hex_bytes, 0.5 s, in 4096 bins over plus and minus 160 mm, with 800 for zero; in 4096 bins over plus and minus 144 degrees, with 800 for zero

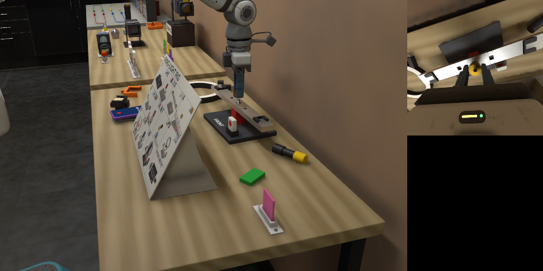R 92 391 1082, 0 100 0, 10 0 -100, 29. Base. Camera 1220, -1 44 90, 100 2 0

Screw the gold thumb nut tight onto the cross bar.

80A7FC8DD8007FF7BECF6800800800
